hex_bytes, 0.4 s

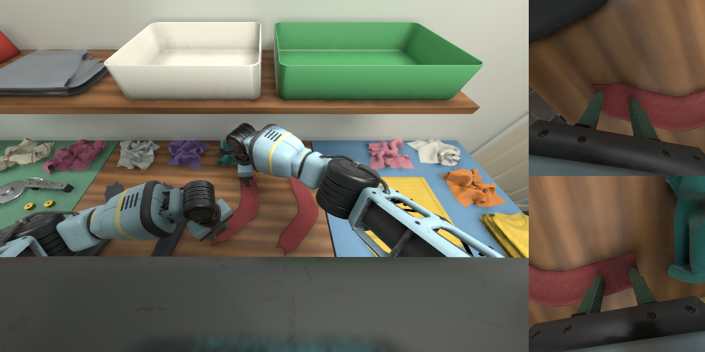R -63 563 389, 1 100 1, -5 -1 100, 41. L -147 562 185, -1 100 0, 73 1 69, 41. Base. Head 0 54. Camera 1362, 0 81 58, 100 0 0

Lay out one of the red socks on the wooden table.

7FE801865800800800A0880380185F8008008009FA800800800800800
